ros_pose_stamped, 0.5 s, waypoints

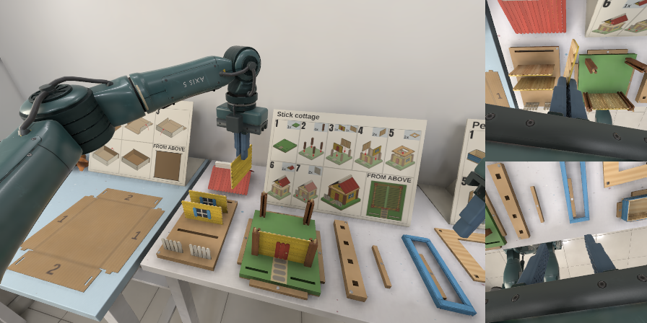R 405 -312 200, 0 0 -100, 4 -100 0, 55. L 551 117 206, 1 0 -100, -26 -97 0, 3. Base. Camera 117 19 462, 83 18 -53, 22 -98 0
right_pose: {position: {x: 0.4051, y: -0.3120, z: 0.2001}, orientation: {x: 1.000, y: 0.018, z: -0.001, w: 0.001}}
right_gripper: {position: 0.0545}
left_pose: {position: {x: 0.5507, y: 0.1174, z: 0.2058}, orientation: {x: 0.991, y: -0.131, z: 0.004, w: 0.001}}
left_gripper: {position: 0.0028}
base: {forward: 0.0000, left: 0.0000, turn_left: 0.000}

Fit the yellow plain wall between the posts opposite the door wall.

right_pose: {position: {x: 0.4050, y: -0.3120, z: 0.1998}, orientation: {x: 1.000, y: 0.018, z: -0.001, w: 0.001}}
left_pose: {position: {x: 0.5415, y: 0.0636, z: 0.2048}, orientation: {x: 0.967, y: 0.255, z: 0.004, w: 0.000}}
left_gripper: {position: 0.0000}
base: {forward: -0.0001, left: 0.0002, turn_left: 0.000}
